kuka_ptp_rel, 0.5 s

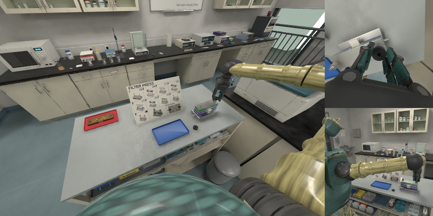R joints 137 70 30 97 -76 -74 -136, 682 -600 150, -1 1 -100, -45 -89 0, 34. Torso joints 684. Base. Head -14 44. Camera 130 -24 686, 70 -17 -70, -24 -97 0

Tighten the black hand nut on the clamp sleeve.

PTP_REL {A1 2.01, A2 -1.28, A3 -3.52, A4 0.00, A5 1.20, A6 1.73, A7 54.27}
GRIP(0.3)
